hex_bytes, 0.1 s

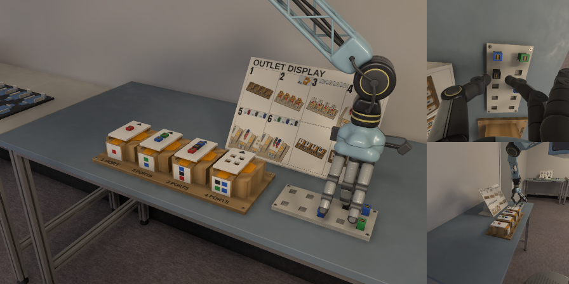R 328 518 760, -4 100 -5, -48 -6 -87, 29, tips 0 -27 176, 30 122 159, 0 25 178, -30 125 157. Camera 577, 1 46 89, 100 -1 0

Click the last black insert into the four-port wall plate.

80980083D800800800CEF800800800800800800800800800800800800
